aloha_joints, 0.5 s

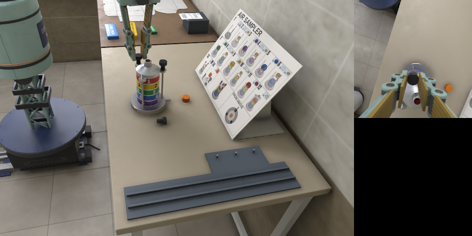R joints 48 36 107 0 37 32, 523 -545 191, 0 0 -100, 98 19 0, 25. Torso joints 151. Base. Camera 430 -1360 632, 22 72 -66, 97 -23 7
[0.832, 0.627, 1.875, -0.008, 0.639, 0.552, 0.14, 0.151, 0.000, 0.000, 0.000]

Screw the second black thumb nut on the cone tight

[0.835, 0.629, 1.871, 0.000, 0.646, 1.363, 0.12, 0.151, 0.000, 0.000, 0.000]
